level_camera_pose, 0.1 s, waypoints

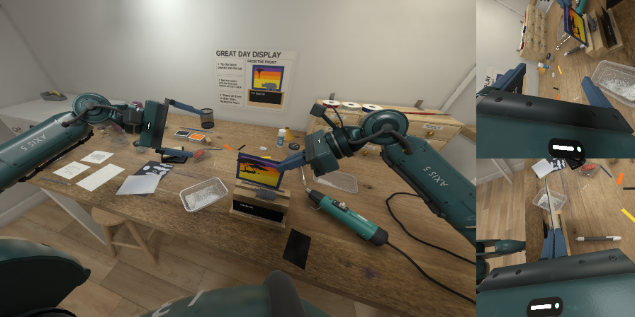R 113 270 313, -74 65 20, 29 4 96, 1. L -123 215 387, 88 41 25, -31 88 -36, 110. Base. Camera 447, 0 61 79, 100 0 0
R528567328426565520529504596001 L469554347588541525469588464110 B500500500

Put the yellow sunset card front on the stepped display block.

R528568328426565520530505595000
